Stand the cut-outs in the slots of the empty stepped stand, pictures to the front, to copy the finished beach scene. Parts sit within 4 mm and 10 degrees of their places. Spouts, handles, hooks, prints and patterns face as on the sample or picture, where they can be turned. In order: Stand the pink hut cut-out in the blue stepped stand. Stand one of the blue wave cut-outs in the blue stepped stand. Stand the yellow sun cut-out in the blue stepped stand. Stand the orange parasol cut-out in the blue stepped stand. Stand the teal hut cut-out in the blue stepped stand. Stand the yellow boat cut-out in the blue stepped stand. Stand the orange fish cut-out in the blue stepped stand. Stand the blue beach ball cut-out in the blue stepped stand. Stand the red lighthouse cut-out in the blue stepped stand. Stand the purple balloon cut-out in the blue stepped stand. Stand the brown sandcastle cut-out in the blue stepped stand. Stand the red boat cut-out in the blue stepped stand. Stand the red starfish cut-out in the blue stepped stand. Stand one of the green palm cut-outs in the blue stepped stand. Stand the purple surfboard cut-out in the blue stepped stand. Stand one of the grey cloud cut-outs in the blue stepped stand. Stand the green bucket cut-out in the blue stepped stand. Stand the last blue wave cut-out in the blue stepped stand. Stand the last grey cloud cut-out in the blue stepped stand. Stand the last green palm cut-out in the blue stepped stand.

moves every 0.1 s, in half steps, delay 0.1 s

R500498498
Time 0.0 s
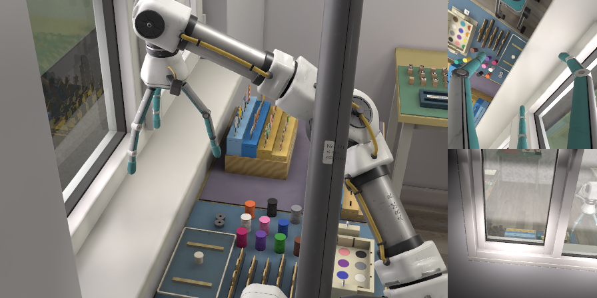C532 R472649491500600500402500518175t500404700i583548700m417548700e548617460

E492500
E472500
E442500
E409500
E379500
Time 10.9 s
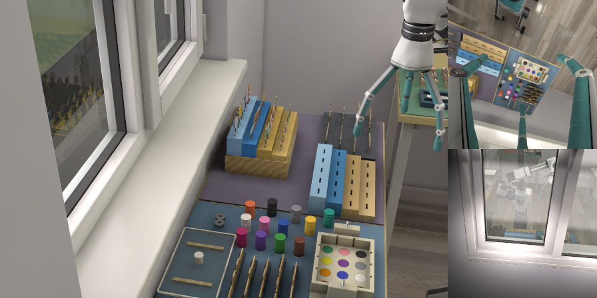C532 R590650512500600500462500407163t500412700i576544700m424544700e630616585

R515520577500536500500t500511500i491494500m509495500e495490601
R514524588500536500500t500511500i491495500m509495500e491500608
R516524594500536500500t500511500i490495500m510495500e491508613
R517530602500534500500t500511500i490495500m510495500e496510615
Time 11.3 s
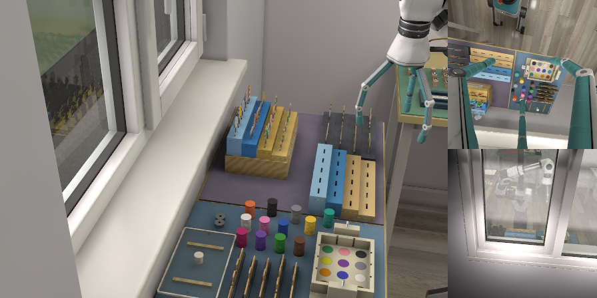C532 R592653524499600500444500417134t500427700i564536700m436537700e630613601

R516532606499534498500t500511500i490495500m510495500e505510618
R520534611499534498500t500511500i490494500m510494500e513510618
R520536613500536500500t500511500i490494500m510494500e522512619
R519540616502536499500t500511500i490494500m510494500e531516620
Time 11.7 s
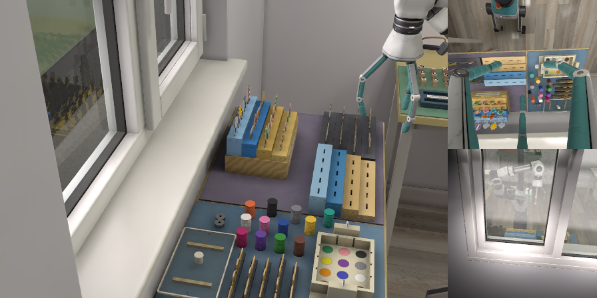C532 R595658543500600500428499431104t500443700i551530700m449530700e632614622

R518542618502536499500t500512500i490494500m510494500e534520615
R520544618502534499500t500512500i490494500m510494500e539524613
R518548618500534500500t500512500i490494500m510494500e540530609
R519552616499534498500t500512500i489494500m510494500e546534607
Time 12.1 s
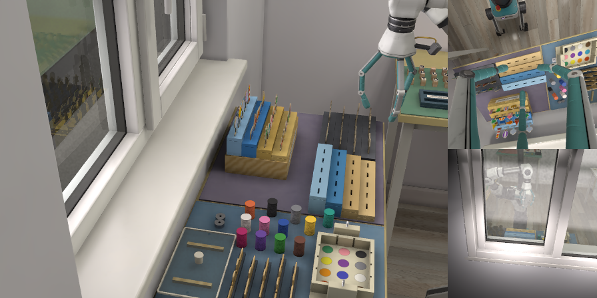C532 R598666563499600500415499448073t500459700i537522700m462522700e638616643

R518554612499536498500t500513500i489494500m511494500e548538602
R517558610502536499500t500513500i489494500m511494500e550540595
R516560606502536499500t500513500i489493500m511493500e552542588
R516562600502534499500t500506500i490494500m511494500
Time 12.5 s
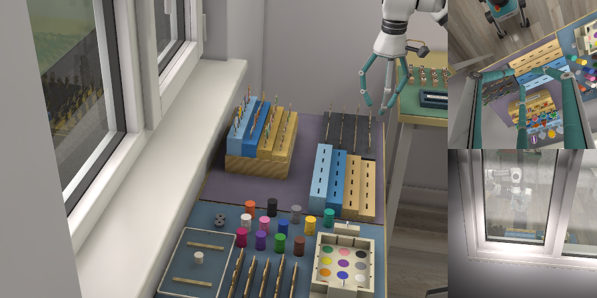C532 R601676584500600499406500467040t500476700i523514700m476514700e647622661

R515566592502534499500t500504500i495497500m505497500
R514570582502534499500t500503499i497498499m503498499
R513572572500536500500t500502500i499499500m501499500
R512572561500536500500m501499500
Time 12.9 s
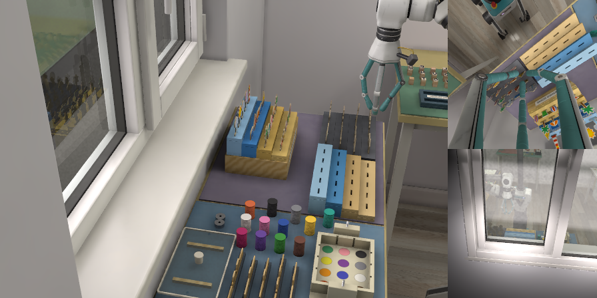C532 R603687601500600500401500487020t500484700i514508700m485509700e655629674

R508572550500536500500e535536541
R507568534502534499500e525530532
R505562522502530499500
R504552511502526499500
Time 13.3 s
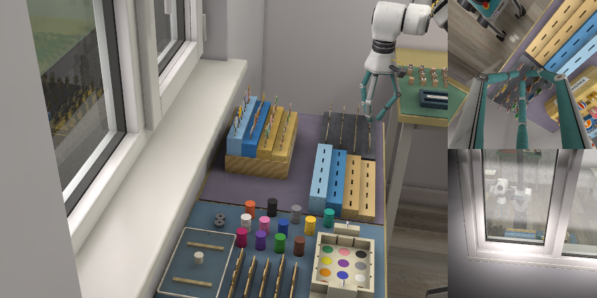C532 R604700610500600499400500508018t500485700i514508700m486508700e661636681

R502540506501518502500
R502522499501512502500
R501508497
hold
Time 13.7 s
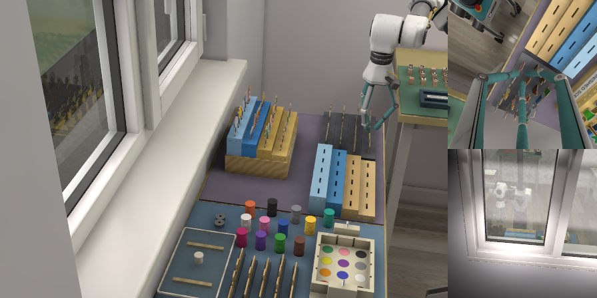C532 R605708612500600500402500521018t500485700i514508700m486508700e662639683

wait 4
R503496495
hold
hold
hold
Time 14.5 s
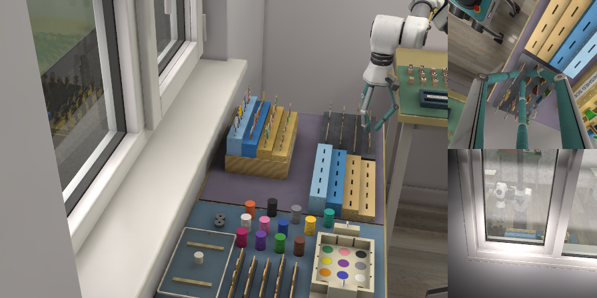C532 R605708612500600500402500522018t500485700i514508700m486508700e662639683

hold
R501510496
R501526496
R502544493
R501550496
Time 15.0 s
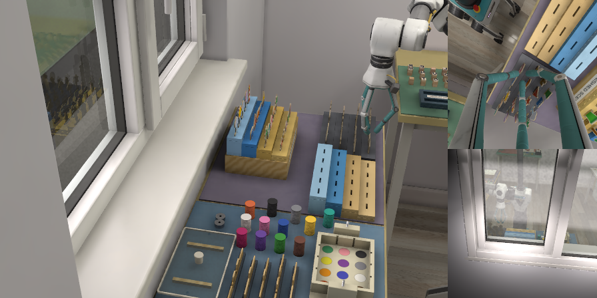C532 R605711612500600500402500522018t500485700i514508700m486508700e661639683

R503546495
R501536497
R501520497e499510504
hold
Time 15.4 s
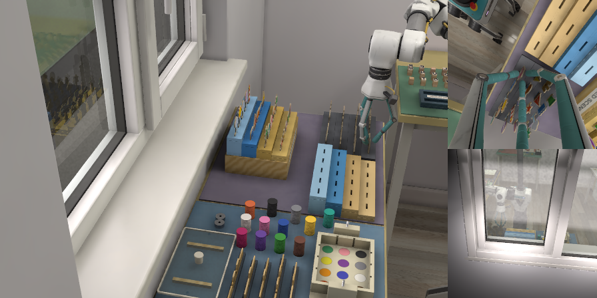C532 R605719611500600500402500522018t500485700i514508700m486508700e660643684

hold
hold
hold
R503504497t500506500i495497500m505497500
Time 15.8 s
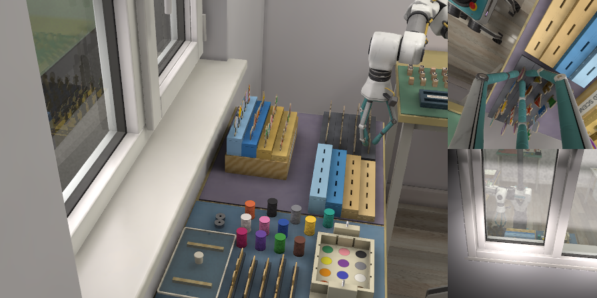C532 R605719611500600500402500522018t500485700i514508700m486508700e660643684

R505506496
R503508497t500506500i495497500m505497500
Rt500506500i495497500m505497500
Rt500501500i495497500m505497500
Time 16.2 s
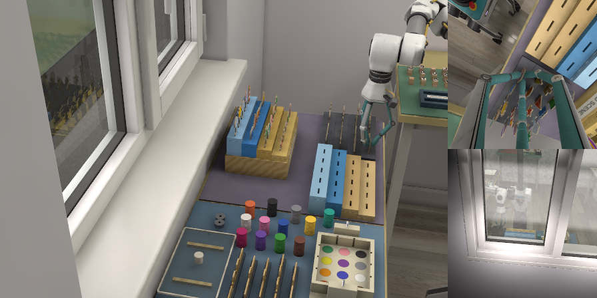C532 R605721611500600500402500522006t500491700i508505700m492505700e660644685

R501498497t500500499i500499499m505497499
R501494497t500507498i495496498m504497498
R501486497t500514495i489493495m508494495
R500466494t500517493i483489492m514490492
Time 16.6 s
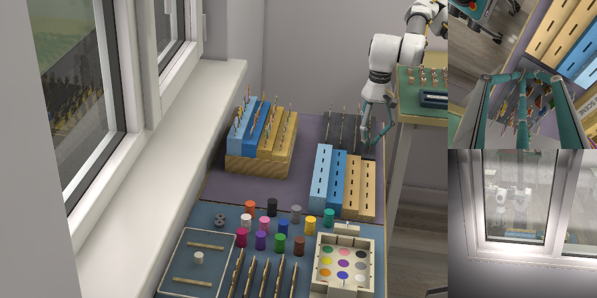C532 R605721611500600500402500522002t500492700i506504700m495504700e659644685

R494448483t500516494i483488492m515488492
R481438456i484487492
R467442425e443456443
R454456397i486488492m516489492e423454424
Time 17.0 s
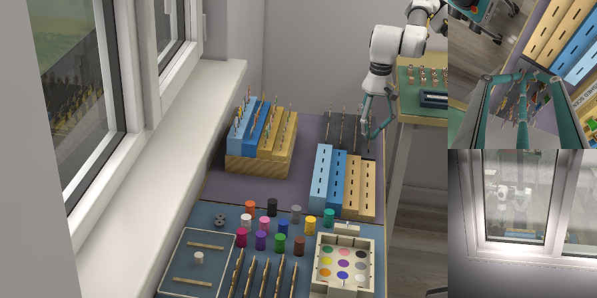C532 R603713607500600500402500522000t500493699i504504699m496504699e658640682

R446470381i484489492e411458409
R446486374e409474408
R446496373e410486405
R448508380e416494405
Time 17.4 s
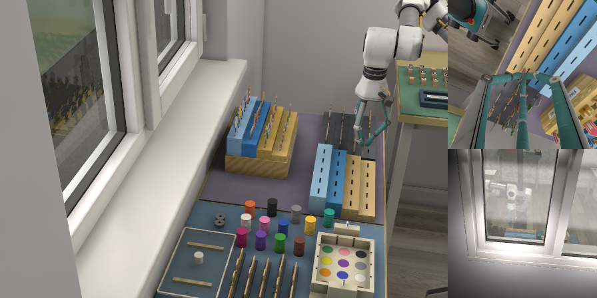C532 R594708588500600501402500522000t500493700i504504699m496504699e644632667

R452514394e428502414
R464522417e445508434
R475526443e462510456
R487522468e479512480
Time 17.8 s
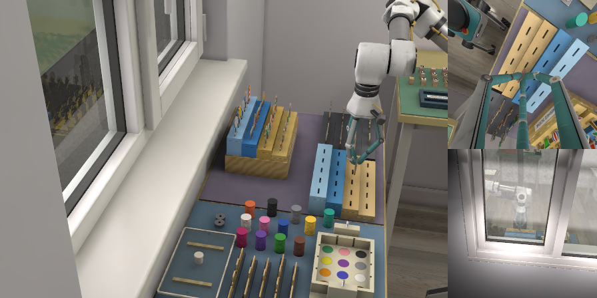C532 R586711570500600501402500522000t500493700i504504699m496504699e631631651

R495514485
R501506496
R502502499
hold
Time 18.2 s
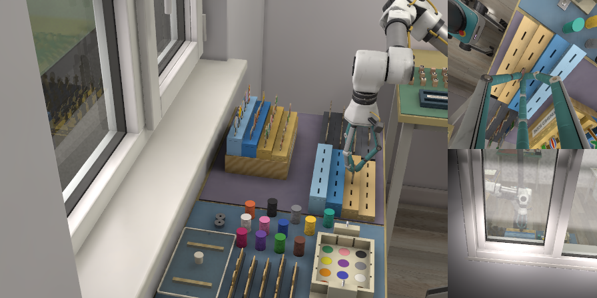C532 R585714568500600500402500522000t500493700i504504699m496504699e628632648

hold
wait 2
R501500497
R500504500
R500510500
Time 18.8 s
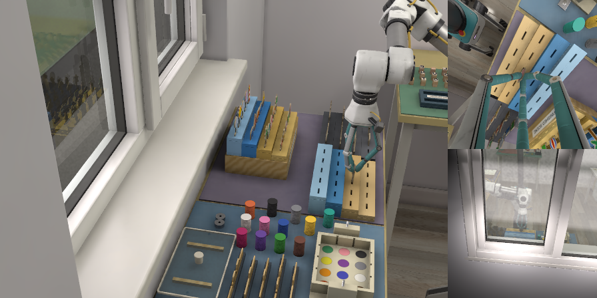C532 R585714568500600500402500522000t500493700i504504699m496504699e628632649

R500514500499498498500
R498516501497498497500
R496516501496500495500
R498512501496500495500
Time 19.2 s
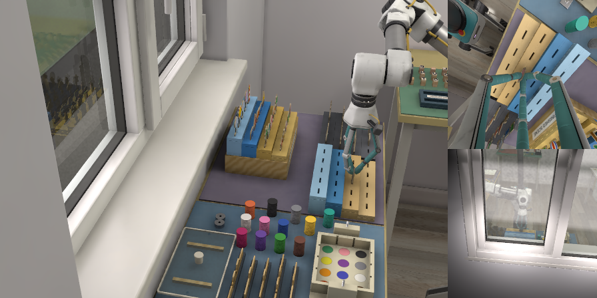C532 R585716568501600500402501521000t500493700i504504699m496504699e627634649

R499506498
hold
R502504499500500500500
R502504499
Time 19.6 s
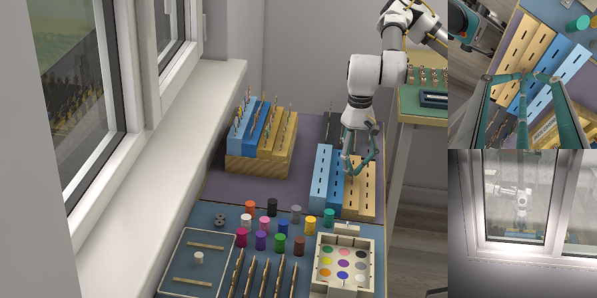C532 R585717568503600498402503521000t500493699i504504699m496504699e627635650

Rt500497499i504500499m495501500
hold
Rt500497499i505501500m495501500
Rt500497499i506501500m494502500
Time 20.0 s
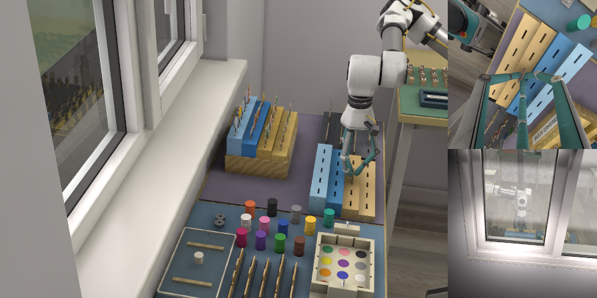C532 R585718568503600498402503521005t500490699i506505698m493505698e627636650

Rt500496499i506502500m494503500
Rt500494501i506503501m494504501
Rt500492501i506504501m495503501
Rt500495501
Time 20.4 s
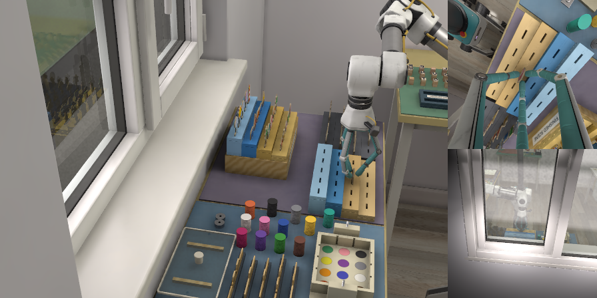C532 R585718568503600498402503521018t500485698i513507699m486508699e627636650

hold
hold
R497476499
R496456501
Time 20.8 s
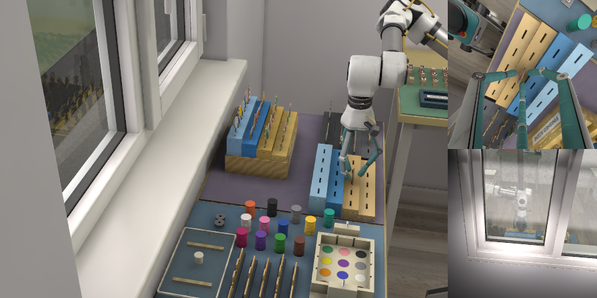C532 R585718569503600498402503521027t500480699i517510699m483510699e627636650

R504444518
R518450542e535484535
R533462575e553492565
R546472603503500501500e570498584
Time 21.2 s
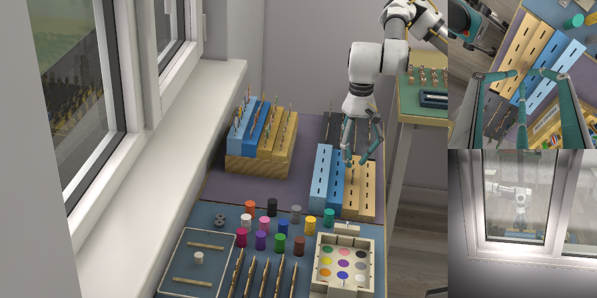C532 R586710573503600497402503521027t500480699i518510699m483510699e630633652

R554482619e583510599
R558490626503500501500
R558498626503500501500
R558504624
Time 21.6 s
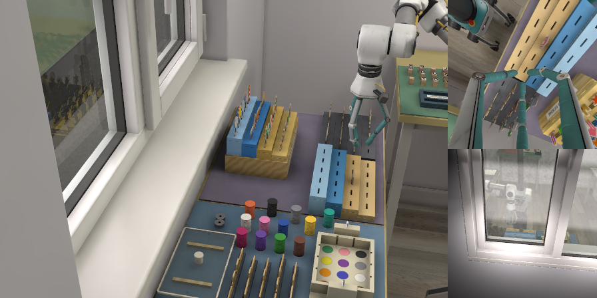C532 R594707594501600498402502521027t500480699i517510699m483510699e644633668

R557518622504500501500e595544585
R553530617e598550580
R545546599e583554566
R535558575503500501500e561558552
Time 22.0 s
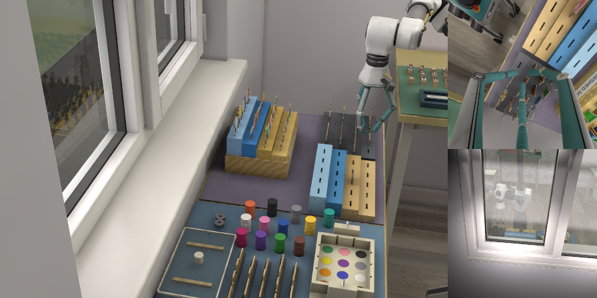C532 R604710615500600499402501521027t500480699i517510699m483510699e661640684

R521562544e534548533
R510556518e513536519
R504534501e502518508
R501516497
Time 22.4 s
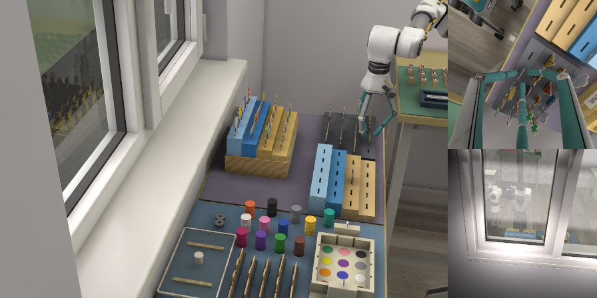C532 R607721623500600500402500521027t500480699i517510699m483510699e669648690

hold
hold
hold
R503502497t500502500i498499500m502499500
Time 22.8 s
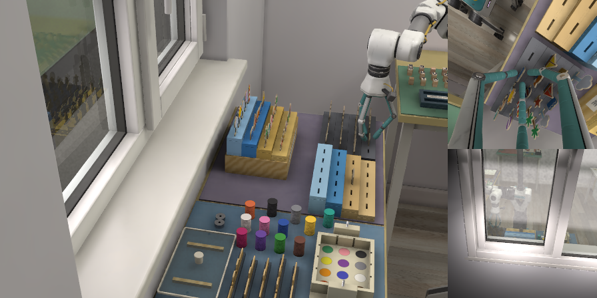C532 R607722623500600500402500521027t500480699i517510699m483510699e669649691

R505506496t500504500i496498500m504498500
R506506498i496498500m504498500
Rt500504500i496498500m504498500
Rt500504500i496498500m504498500
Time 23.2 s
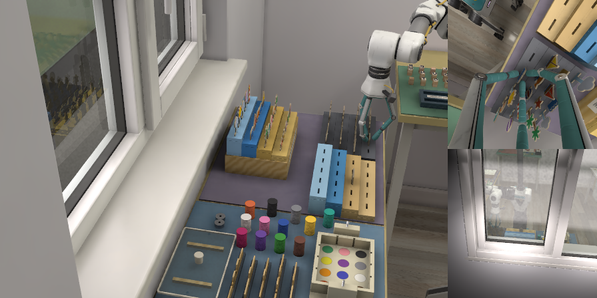C532 R608723623500600500402500521018t500484699i514507699m487508699e669649691

Rt500504500i496498500m504498500
R501494497t500504500i496498500m504498500
R501484496t500504500i496498500m504498500
R500462494t500504500i496498500m504497500
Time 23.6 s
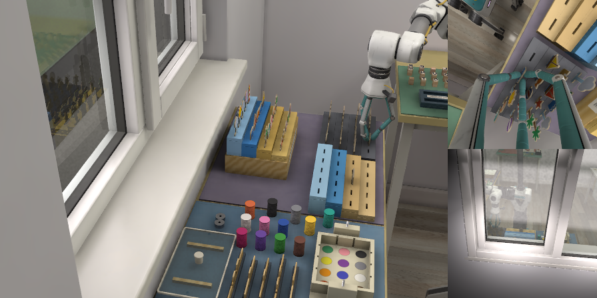C532 R608723623500600500402500521007t500490699i509505699m492505699e669649691

R495442485t500499500i496498500m504497500
R481426460i501500500m504497500
R467422433t500506498i496497498m505497498
R452432404t500512496i488493494m511493494e420442436
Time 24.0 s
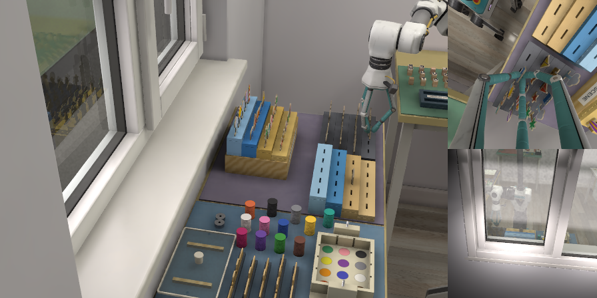C532 R606714620500600500402500521004t500489699i507504700m495503700e668646689

R444446388t500515495i483490492m516490491e409442422
R441464378t500513495e405452415
R438476375e404466412
R440486374m514491493e407476408
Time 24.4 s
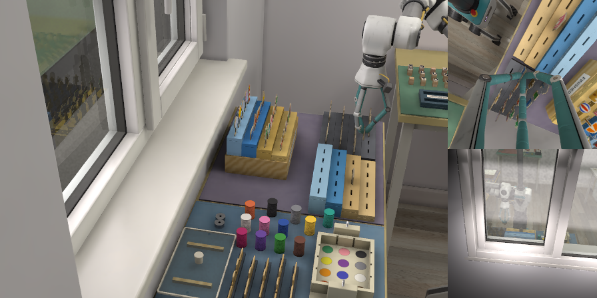C532 R596705601500600500402500521000t500492699i505503699m496503699e653635676

R438494375e409482402
R438498375e414488398
R438502375e420496398
R438508375e422502391
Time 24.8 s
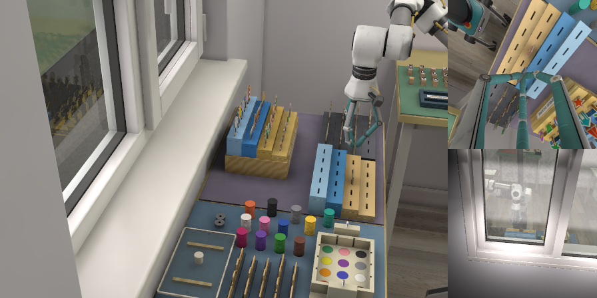C532 R585704580501600501402500521000t500492699i505503699m496503699e637630658

R439512377e428508391
R445518383e437516399
R451526396e444522407
R462536422e458524430
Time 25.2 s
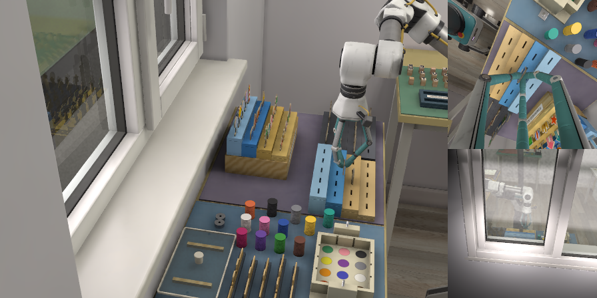C532 R575707559501600501402500521000t500492699i505503699m496503699e624630639

R474534445
R488526470
R494516487
hold
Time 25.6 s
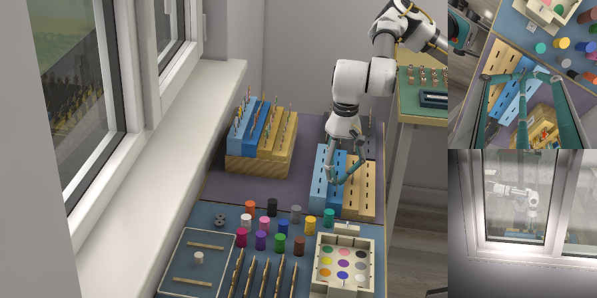C532 R570712550500600500402500521000t500492699i505503699m496503699e618633628

hold
R502500499
hold
hold
R501500502
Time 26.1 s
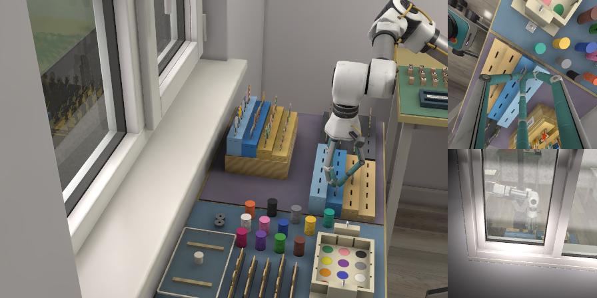C532 R570713550500600500402500521000t500492699i505503699m496503699e618634629

R499504504
R499510504
R500514500
R501516497503500501500
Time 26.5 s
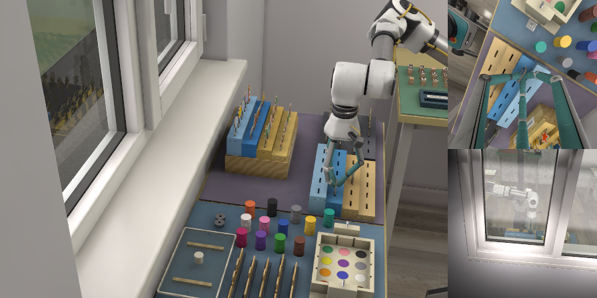C532 R570714551500600500402500521000t500492699i505503699m496503699e618634629

R503516495504500505500
R503512497
R503506497
hold
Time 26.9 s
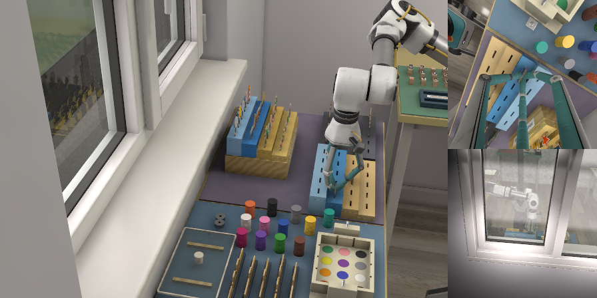C532 R570717551498600501402498521000t500492698i505503699m496503699e617635629

hold
Rt500497499i505502500m497502499
hold
Rt500497499i505502500m496502499
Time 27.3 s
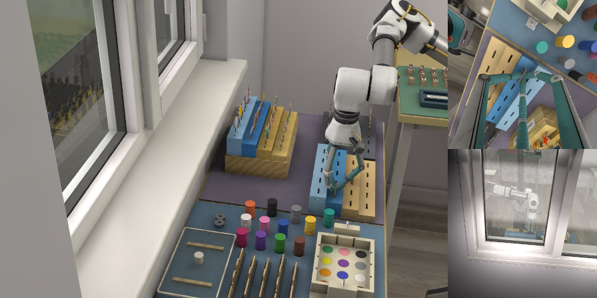C532 R570717551498600501402498521003t500491698i507504698m495504698e618635629

Rt500496500i506503501m495502500
Rt500493501i506503501m494503501
Rt500493502i506504501m493503502
Rm493503502
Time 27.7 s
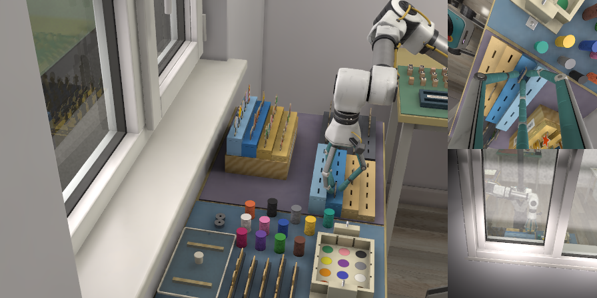C532 R570717551498600501402498521018t500484698i514508699m489507698e617635629

Rt500498501m495502501
hold
Rt500499500
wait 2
R499478498
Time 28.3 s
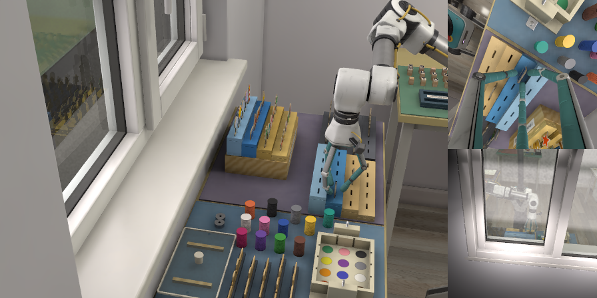C532 R570717551498600501402498521027t500480699i517510700m483510700e618635629

R499458503
R506438519
R518434542e529472537
R534440571
